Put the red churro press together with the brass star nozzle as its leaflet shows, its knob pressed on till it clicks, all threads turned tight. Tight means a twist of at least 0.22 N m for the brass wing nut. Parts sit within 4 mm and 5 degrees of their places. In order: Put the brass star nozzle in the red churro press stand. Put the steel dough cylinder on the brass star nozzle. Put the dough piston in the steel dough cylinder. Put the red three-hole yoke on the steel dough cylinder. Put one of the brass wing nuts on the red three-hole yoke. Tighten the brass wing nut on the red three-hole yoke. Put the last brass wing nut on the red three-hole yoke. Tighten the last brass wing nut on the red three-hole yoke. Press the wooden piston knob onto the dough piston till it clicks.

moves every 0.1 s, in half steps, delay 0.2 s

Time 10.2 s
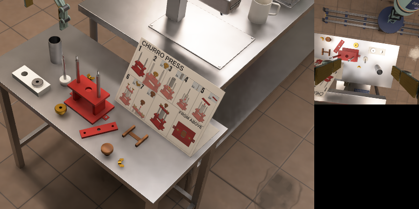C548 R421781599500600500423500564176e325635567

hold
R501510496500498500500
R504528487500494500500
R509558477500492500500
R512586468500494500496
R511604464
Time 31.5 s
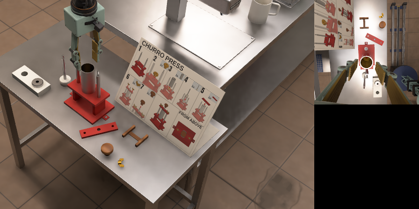C548 R458813580500600500423500436066e362661562

R429516581
R429526581500500502486
R432534576
R437542570500500502496
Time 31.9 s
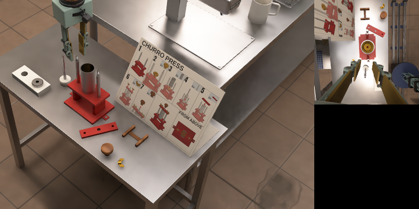C548 R445815593501600500423500436045e356656570

R451548552
R466546533
R484528514
hold
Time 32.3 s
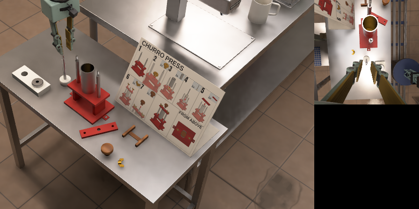C548 R433823607501600499423500436032e353656579

hold
hold
R500522500502500502500
R500544502
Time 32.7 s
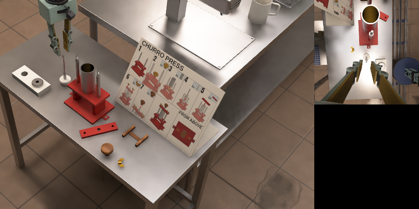C548 R430827609500600499423500436032e353658581

R502560502
R500556500
R500548498
R500544500
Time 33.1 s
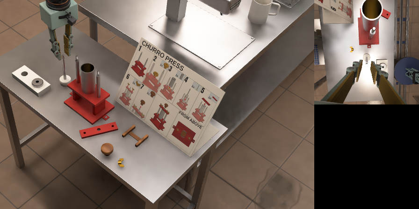C548 R431834610499600500423499436032e358662582

R500528500
hold
hold
R500498500502500500468
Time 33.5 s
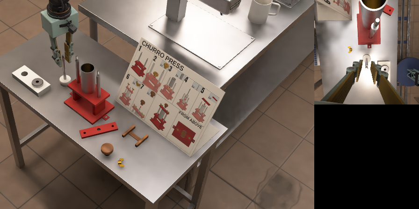C548 R431843609499600500423499436032e362666583

hold
R500500500500500500500
hold
hold
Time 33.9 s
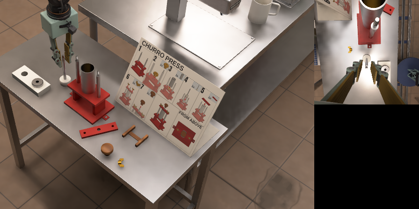C548 R431843609499600501423500436032e362666583

hold
hold
hold
hold
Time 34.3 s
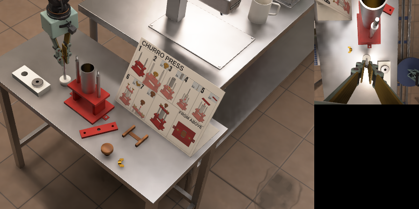C548 R431843609499600501423500436011e362666583

hold
R504470499
R508438499
R521408495
R539402492
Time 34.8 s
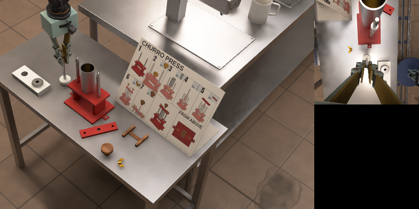C548 R431842609500600501423500436011e361665583

R551402493
R558402494
R558404496
R556404496
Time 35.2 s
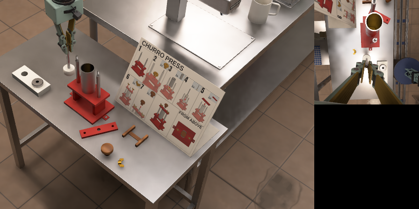C548 R437822608499600501423499436011e356659578

R555402492
R554404482500502498500
R551410464
R547420447
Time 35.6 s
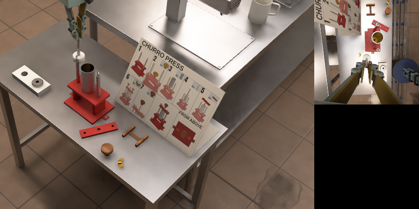C548 R449802607499600500423499436011e354656575

R536434430
R525452420
R512474413
R502492417
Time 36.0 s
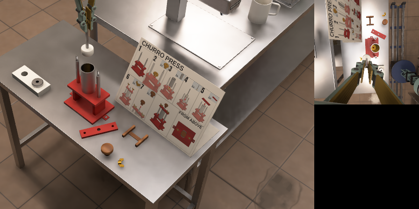C548 R458786597499600501423499437011e354655569

R497510438
R497516462
R498516484
hold
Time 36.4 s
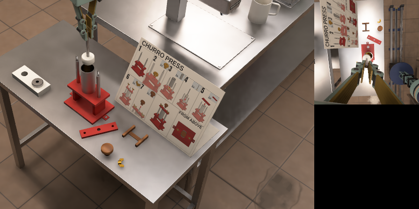C548 R459783581500600502422501437011e353652560

hold
hold
R500510502
R500520502
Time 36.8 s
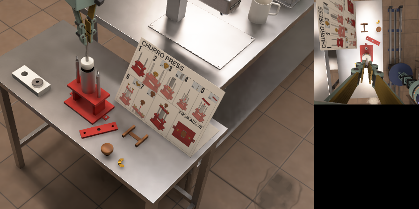C548 R459785579499600500423500437011e353653560

R500528502
R500530500
R500542500
R500558500
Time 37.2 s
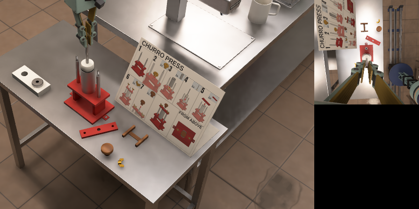C548 R459789579499600500422499437011e355654560

R500568500
R500570498
R500566498
R500560500
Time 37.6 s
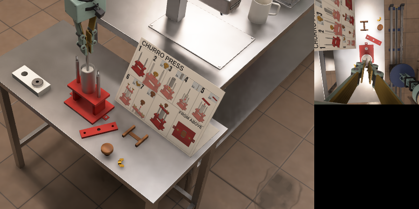C548 R459800579499600500422499437011e359657561

R498548500
R498532500
R500514500
hold
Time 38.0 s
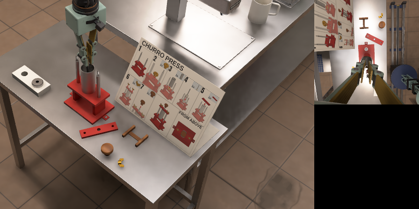C548 R459813579499600500422499437011e364662562

hold
hold
R500500500500500500515
hold
hold
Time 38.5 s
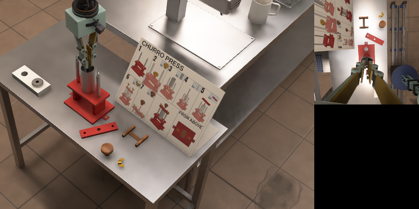C548 R459815579499600500422500437011e364663562

hold
hold
hold
R498486500500502500500
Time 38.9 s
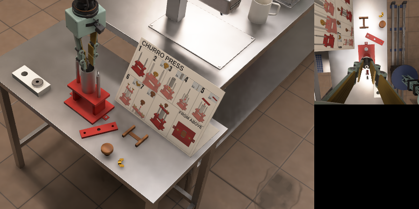C548 R459815579499600500422500437026e364663562

R498474500500504500514
R500476500500508500500
R504494497500510500537
R507510493500510500500
R508512489500508500537
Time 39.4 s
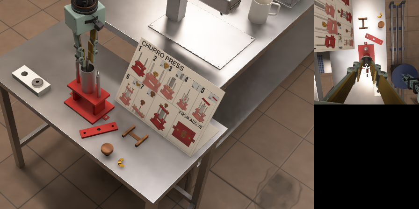C548 R459811579500600500421500439035e363661561

R512518486500508500500
R514522486500508500536
R516528482500508500500
R518530481500508500537
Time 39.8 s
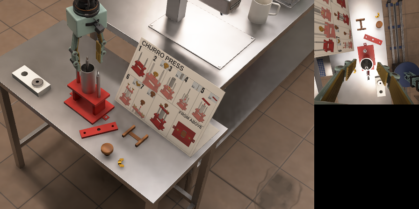C548 R461813577499600500417500444086e365663561

R519536477500510500500
R521542475500510498531
R521558463500510498500
R521572450500510498520
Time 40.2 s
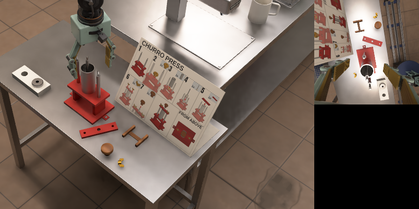C548 R464819573499600501414499450132e369667559

R520588443500508498500
R516588441500506498505
R511590440500506498500
R511592440500506498503
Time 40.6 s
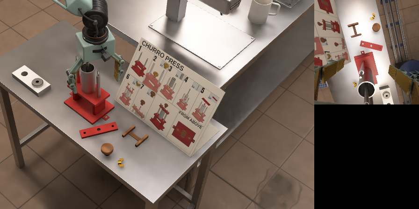C548 R468834564499600501410499456161e377676554

R510592442498506498500
R509590448497506496500
R506582461497508496500
R504564473499508496500
